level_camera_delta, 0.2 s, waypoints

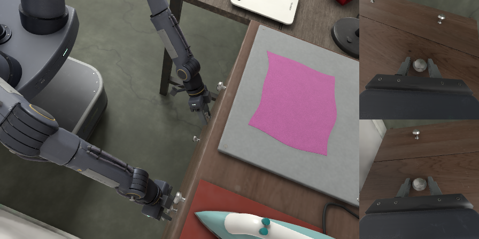R 92 965 121, 53 82 -21, 36 0 93, 46. L 226 964 474, 43 77 -46, 33 34 88, 46. Camera 1408, 11 90 43, 99 -12 0

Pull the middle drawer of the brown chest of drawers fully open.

R500499500500500500460 L500499500500500500460
